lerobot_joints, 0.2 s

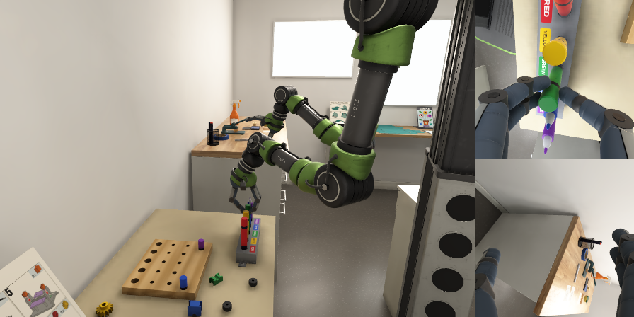R joints 18 3 121 0 -107 0, 569 -374 320, 80 -25 -54, 52 -16 84, 126, tips 0 -75 146, 12 74 147, -12 74 147. L joints -36 4 95 -27 -78 -125, 455 -7 130, -9 -4 -99, 95 30 -10, 12, tips 0 13 142, 12 -13 145, -12 -18 147. Torso joints 755. Base. Camera 73 889 594, 40 -87 -28, -91 -42 0
{"right_j1.pos": 17.5, "right_j2.pos": 2.7, "right_j3.pos": 120.9, "right_j4.pos": 0.2, "right_j5.pos": -106.5, "right_j6.pos": -0.1, "right_grip.pos": 100, "right_thumb_x.pos": 0.0, "right_thumb_y.pos": -74.9, "right_thumb_z.pos": 145.6, "right_index_x.pos": 11.5, "right_index_y.pos": 73.7, "right_index_z.pos": 146.7, "right_middle_x.pos": -11.5, "right_middle_y.pos": 73.7, "right_middle_z.pos": 146.7, "left_j1.pos": -36.3, "left_j2.pos": 3.5, "left_j3.pos": 95.4, "left_j4.pos": -27.4, "left_j5.pos": -78.0, "left_j6.pos": -125.0, "left_grip.pos": 9, "left_thumb_x.pos": 0.0, "left_thumb_y.pos": 13.0, "left_thumb_z.pos": 142.4, "left_index_x.pos": 11.5, "left_index_y.pos": -13.4, "left_index_z.pos": 145.5, "left_middle_x.pos": -11.5, "left_middle_y.pos": -18.3, "left_middle_z.pos": 146.8, "t1.pos": 754.7, "forward.pos": 0.0, "left.pos": 0.0, "turn_left.pos": 0.0}

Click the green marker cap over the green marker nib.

{"right_j1.pos": 17.5, "right_j2.pos": 2.6, "right_j3.pos": 121.0, "right_j4.pos": 0.2, "right_j5.pos": -106.5, "right_j6.pos": -0.1, "right_grip.pos": 100, "right_thumb_x.pos": 0.0, "right_thumb_y.pos": -74.8, "right_thumb_z.pos": 145.6, "right_index_x.pos": 11.5, "right_index_y.pos": 73.6, "right_index_z.pos": 146.8, "right_middle_x.pos": -11.5, "right_middle_y.pos": 73.6, "right_middle_z.pos": 146.8, "left_j1.pos": -36.3, "left_j2.pos": 4.0, "left_j3.pos": 100.8, "left_j4.pos": -27.0, "left_j5.pos": -83.3, "left_j6.pos": -127.8, "left_grip.pos": 23, "left_thumb_x.pos": 0.0, "left_thumb_y.pos": 25.1, "left_thumb_z.pos": 143.9, "left_index_x.pos": 11.5, "left_index_y.pos": -25.4, "left_index_z.pos": 145.9, "left_middle_x.pos": -11.5, "left_middle_y.pos": -27.3, "left_middle_z.pos": 146.7, "t1.pos": 754.8, "forward.pos": 0.0, "left.pos": 0.0, "turn_left.pos": 0.0}
